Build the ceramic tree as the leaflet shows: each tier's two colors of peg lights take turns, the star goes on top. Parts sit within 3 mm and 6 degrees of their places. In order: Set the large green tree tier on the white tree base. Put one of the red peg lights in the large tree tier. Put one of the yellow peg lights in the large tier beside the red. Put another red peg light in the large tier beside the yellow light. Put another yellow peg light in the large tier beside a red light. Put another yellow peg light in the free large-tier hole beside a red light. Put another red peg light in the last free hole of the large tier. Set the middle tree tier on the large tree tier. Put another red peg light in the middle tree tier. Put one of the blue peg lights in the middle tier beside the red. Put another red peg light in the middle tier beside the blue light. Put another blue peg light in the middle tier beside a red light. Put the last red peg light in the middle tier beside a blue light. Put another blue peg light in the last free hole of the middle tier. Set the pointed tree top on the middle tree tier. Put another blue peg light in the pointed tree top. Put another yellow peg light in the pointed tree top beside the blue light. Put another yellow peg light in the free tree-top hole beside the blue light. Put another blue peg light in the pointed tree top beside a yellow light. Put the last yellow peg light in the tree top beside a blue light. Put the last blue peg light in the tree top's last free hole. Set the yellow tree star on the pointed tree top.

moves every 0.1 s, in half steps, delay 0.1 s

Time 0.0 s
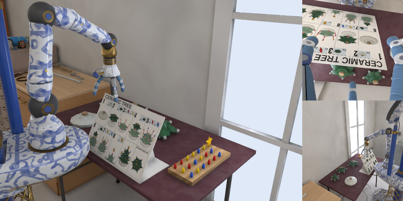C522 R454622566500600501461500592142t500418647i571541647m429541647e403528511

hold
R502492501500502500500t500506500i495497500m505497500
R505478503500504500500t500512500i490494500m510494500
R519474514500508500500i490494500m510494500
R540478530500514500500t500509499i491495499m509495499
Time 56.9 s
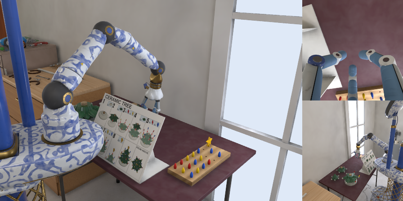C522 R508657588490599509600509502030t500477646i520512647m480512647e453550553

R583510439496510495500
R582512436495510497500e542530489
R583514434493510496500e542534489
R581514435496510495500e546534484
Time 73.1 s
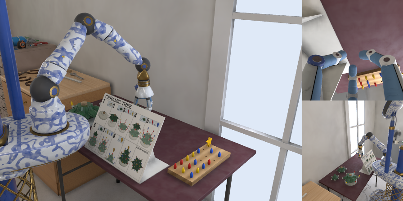C522 R497653577505600496600495496030t500477646i520512646m480512646e429541566

R584516430503496502500
R583518427
R583522427502498501500
R581524428503496502500e568548467
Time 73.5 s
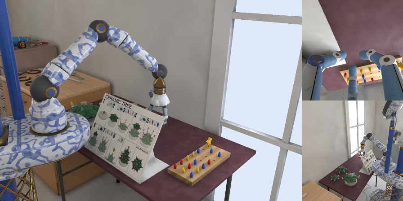C522 R516657561503600497600497498030t500477646i520512646m480512646e445548559

R578528428503496502500e567552461
R578532428502496501500e565556456
R576538427503498499500
R568546429503498499500
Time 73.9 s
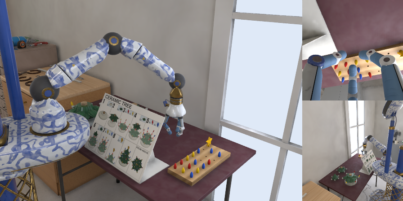C522 R533664545501600499600499501030t500477646i520512646m480512646e460560550

R560550434
R542552448502498501500
R525550464
R511538479
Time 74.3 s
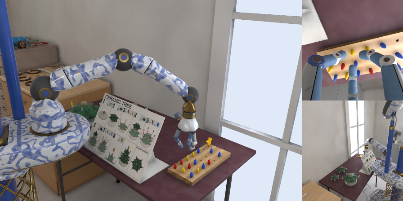C522 R545676532499600500600501502030t500477646i520512646m480512646e473577538

R502526489
R499514494
hold
hold
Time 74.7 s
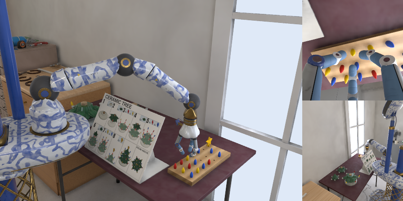C522 R545680530500600500600500502030t500477646i520512646m480512646e474579537

hold
R501516503t500504500i497498500m504498500
R500534504499498497500
R499536502t500504500m504497500
R499524502t500504500i497498500m504497500
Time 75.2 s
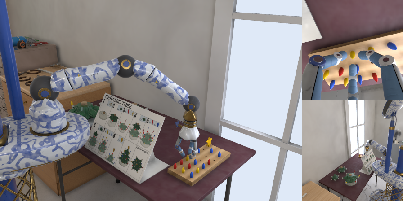C522 R546684530501600500600499503025t500480646i518511646m482511646e474581537

R500514500t500504500i497498500m504497500
Rt500504500i497498500m504498500
Rt500504500i496498500m504498500
Rt500504500i496498500m504498500
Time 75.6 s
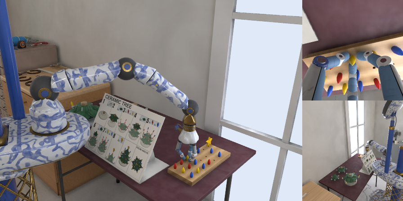C522 R546687531501600500600499503015t500485646i515509646m487507647e475584537

Rt500504500m504497500
R500498500t500499500i496498500m500499500
R500492500t500501499i499499499m502498498
R500482500t500505497i495497497m507496496
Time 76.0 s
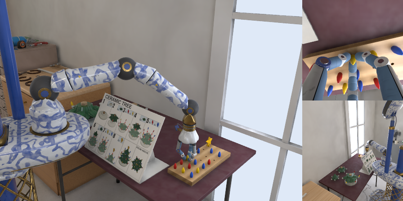C522 R546687530501600500600499503011t500486647i512507647m489507647e475583537

R500464500t500509496i492495495m511494494
R495452504t500507497i493496497m508496496
R477460526
R458474549501500503500e472458544
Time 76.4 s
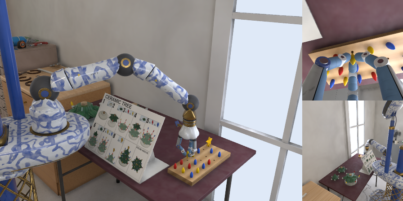C522 R545679531502600500600498503009t500487646i512507646m490506646e472575539

R442482567499500506500i493496496m507495496e465462556
R433486576
R430488579497500505500t500507497i492496495m508495495
R429488580497500508500t500506497i494496496m507495496
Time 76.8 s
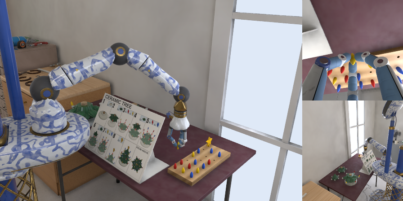C522 R533676544500600500600500503009t500487646i511506646m490506646e466569548

R429490580497500508500
R429490580497500508500t500507497i493496496m508495496
R429490580497500508500t500506497i494496497m507495496
R430492579497500508500
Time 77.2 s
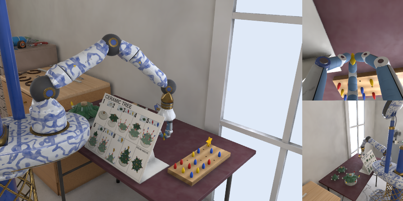C522 R517673562495600498600505503009t500487646i511506646m490506646e456562559

R431492580497500508500
R431490580497500508500t500506498e455492542
R430490581497500508500e455496542
R429492580497500508500
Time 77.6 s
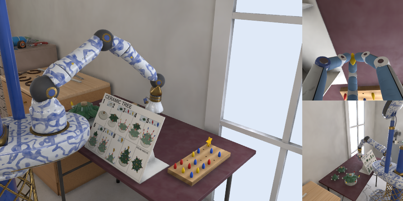C522 R502672579490599496599510503009t500487646i512506646m490506646e446559568

R431494580497500508500
R431492580497500508500
R430492579497500508500
R430494579499500509500
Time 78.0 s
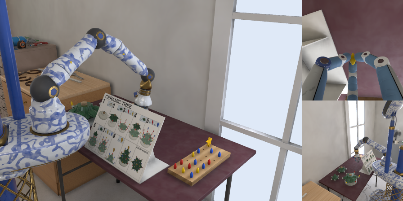C522 R486670597484599493599516503009t500487647i512506646m490506646e437558576

R430494581499502509500
R430494581497500508500
R429494580497500508500e465522530
R430496579497500508500e465524530
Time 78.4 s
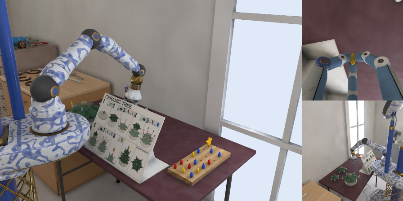C522 R470668614478597491598522502009t500487647i512506646m490506646e429561581

R431496580499500506500
R431496580499500506500
R431496580499500506500
R431498580499500506500t500508496i492496496m508494496
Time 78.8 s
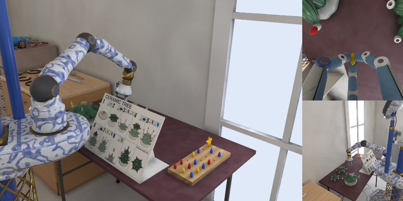C522 R452667634473596489596527502009t500487647i512506646m490506646e421568589

R431500577500500504500t500507496i493496496m507495496
R436500573500502504500t500508496i492496496m508494496
R444502564t500508496i491495495m509493494
R458504549501500503500i491494495m510493494
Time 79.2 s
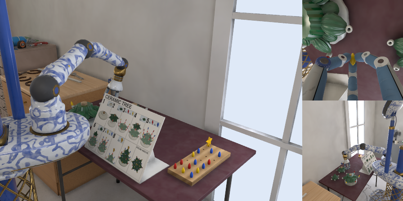C522 R439667648470595488595530501009t500488646i511507646m490506646e418576593

R470504533t500507496i492495496m508494495
R480506521501500503500t500506497i493496497m507494496
Ri494496497m506495496
R499502502502500501500
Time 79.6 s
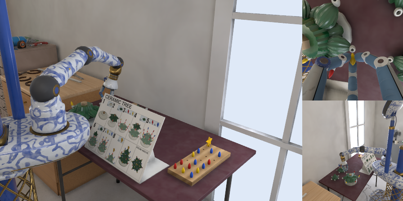C522 R431668656469594487595531501009t500487646i511507646m490506646e417584595

hold
R500498500
hold
hold
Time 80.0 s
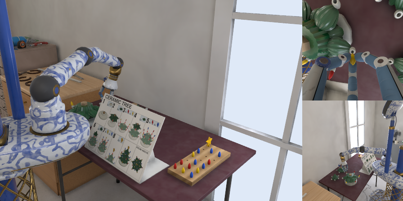C522 R431668657469594488595532501009t500487646i511507646m490506646e417584595

R499508497503502499500
R497516493504502500500
R494518494
R495516497
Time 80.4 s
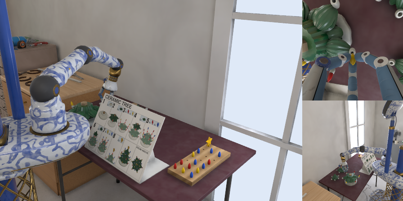C522 R431670656468594490595532501009t500487646i511507646m490506646e416582595

R495516497
R495516497
hold
hold
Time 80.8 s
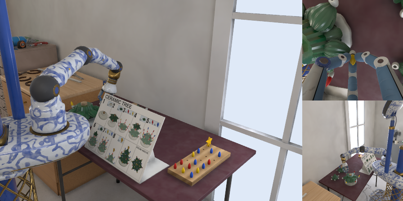C522 R429674655468594490595532501009t500487646i511507646m490506646e416583595

hold
hold
Rt500505498i495497498m505496498
R499498497t500502499i498499499m502499499
Rt500499500i501500500m499500500
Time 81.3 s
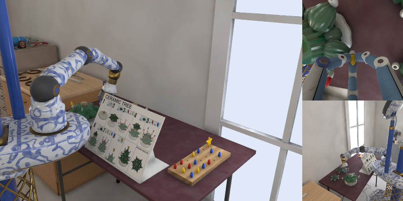C522 R429674656468594490595532501009t500487646i511507646m490506646e416583595

R501496498t500499500i501501500m499501500
R502496501t500498500i502501500m498501500
R502494501t500498500i502501500m498501500
R504488500t500494500i505503500m494503500
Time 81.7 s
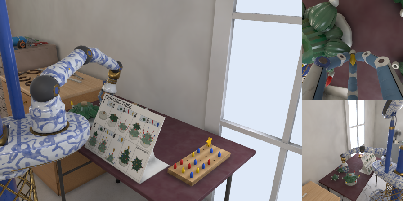C522 R430673655468594490595532501013t500485646i513508646m488507647e416583595

R506480501t500493500i506503500m493504500
R508470503t500494500
R512462500t500496500m496502500
R525464483501498498500
